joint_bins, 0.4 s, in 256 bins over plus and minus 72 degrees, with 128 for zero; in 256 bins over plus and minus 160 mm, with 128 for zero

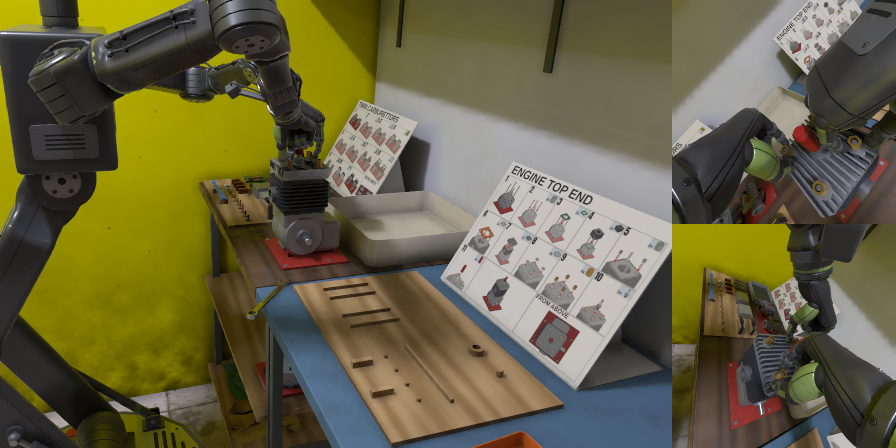R joints 120 36 -128 116 79 -20 37, 451 -34 240, 4 15 -99, 59 79 14, 8, tips 16 31 124, 16 64 126, 7 44 65, -9 41 58, -22 40 53. L joints 74 32 -70 107 51 -75 50, 522 38 237, 4 -8 -100, -93 37 -7, 9, tips 17 -30 124, 16 -62 126, 7 -45 63, -10 -42 56, -22 -41 51. Torso joints 467. Base. Camera 102 -1226 559, 34 87 -35, 94 -35 4

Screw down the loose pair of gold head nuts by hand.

106 138 153 117 179 113 48 19 127 128 128 128 128 128 128 127 130 128 129 131 127 128 129 129 121 126 129 116 110 154 19 126 127 128 127 126 127 128 130 132 128 130 132 128 129 131 128 128 128 128
